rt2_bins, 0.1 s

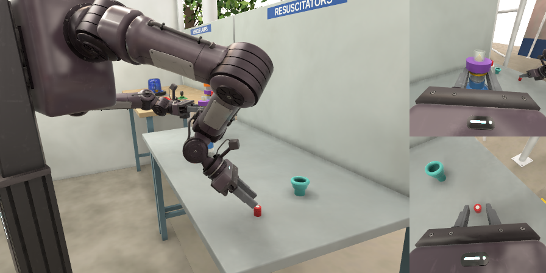R 354 -371 771, 46 -55 -70, -77 -63 0, 38. L 578 52 942, 37 -93 0, -93 -37 0, 39. Base. Camera -222 -836 1172, 64 72 -28, 73 -68 -6

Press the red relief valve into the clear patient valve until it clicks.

0 128 128 128 128 128 128 166 128 128 128 128 128 128 186 128 128 128
